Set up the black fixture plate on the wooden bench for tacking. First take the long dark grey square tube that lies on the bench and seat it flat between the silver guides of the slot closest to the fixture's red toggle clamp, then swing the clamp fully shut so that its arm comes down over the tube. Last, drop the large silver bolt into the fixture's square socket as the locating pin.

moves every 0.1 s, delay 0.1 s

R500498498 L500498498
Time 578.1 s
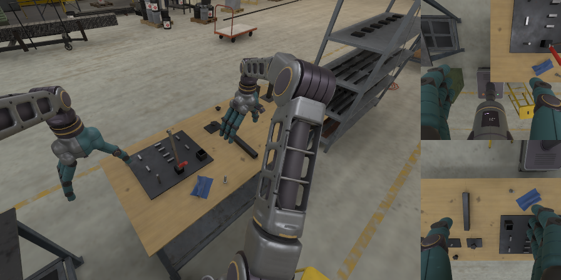C544 R546679460500600500422500438201t500381732i537616735m500616735r463616735e556558353 L386663370499600500578500563202t500620732i537383734m500383734r463383734e411543265

R503504504501500501500t500506500i500494500m500494500r500494500
R509513514502501502500t500511500i500489500m500489500r500489500
R516523524502501503500t500511500i500489500m500489500r500489500
R520531530503502503500t500509499i500489499m500489499r500489499
R521536532504502503500t500507500i500489500m500489500r500489500 L500499499
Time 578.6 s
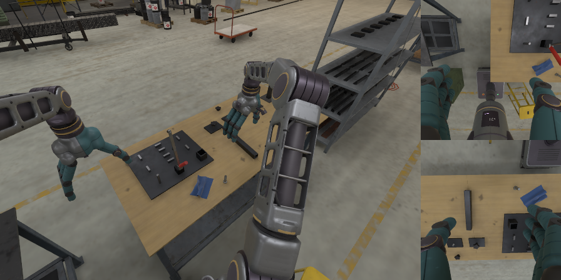C544 R551687469497600502421499438185t500392732i537605735m500605735r463605735e558564358 L386663370499600500578500563202t500620732i537383734m500383734r463383734e411543265

R521537531505502503500t500506500i500489500m500489500r500489500
R519537529505502504500t500506500i500488500m500488500r500488500
R518539528506502504500t500507500i500489500m500489500r500489500
R517541527507502504500t500508500i500489500m500489500r500489500
R517543525507502503500t500509499i500488500m500488500r500488500
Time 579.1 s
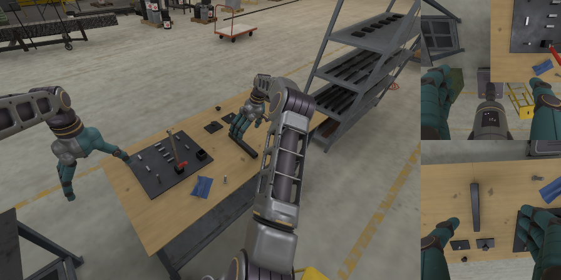C544 R561709486489599507419495441157t500401733i537587735m500587735r463587735e563586371 L386663369499600500578500563202t500620732i537383734m500383734r463383734e411543264

R516544523506502503500t500509499i500488500m500488500r500488500
R514546521506503503500t500509499i500488500m500488500r500488500
R512545519506502503500t500510500i500488500m500488500r500488500
R510542516506502502500t500510500i500488500m500488500r500488500
R508534511t500511500i500488500m500488500r500488500
